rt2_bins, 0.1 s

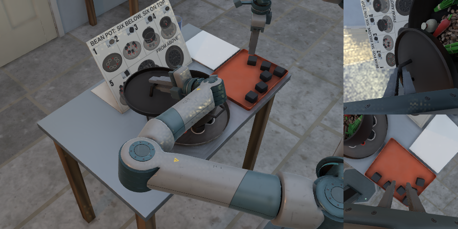R 605 -299 162, 0 0 -100, 51 -86 0, 33. L 722 127 200, 91 1 -41, -41 0 -91, 12. Base. Camera 72 769 1040, 45 -50 -74, -75 -67 0

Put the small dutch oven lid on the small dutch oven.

0 128 128 128 128 128 128 190 120 113 128 128 128 128 255 128 128 128
